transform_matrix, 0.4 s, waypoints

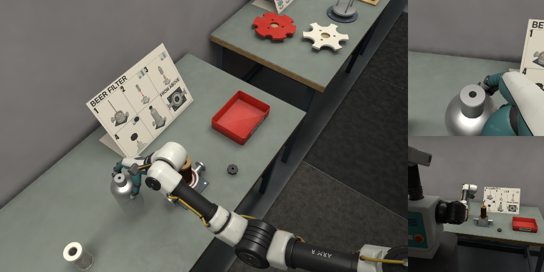R 724 -83 1050, 13 53 -84, 97 -24 -1, 72, tips 15 4 125, 23 92 126, 6 92 125, -10 42 56, -22 41 51. Base. Camera 271 132 1911, 34 -48 -81, -83 -56 -1
matrix: 0.204 0.971 0.126 0.724 0.814 -0.239 0.530 -0.083 0.545 -0.005 -0.839 1.050; gripper: 0.072; thumb: 0.015 0.004 0.125; index: 0.023 0.092 0.126; middle: 0.006 0.092 0.125; ring: -0.010 0.042 0.056; little: -0.022 0.041 0.051
base: 0.000 0.000 0.000

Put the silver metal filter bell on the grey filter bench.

matrix: 0.204 0.970 0.130 0.725 0.812 -0.242 0.531 -0.076 0.546 -0.002 -0.838 0.965; gripper: 0.058; thumb: 0.019 0.037 0.121; index: 0.023 0.075 0.125; middle: 0.006 0.076 0.123; little: -0.021 0.040 0.052
base: 0.000 0.000 -0.001
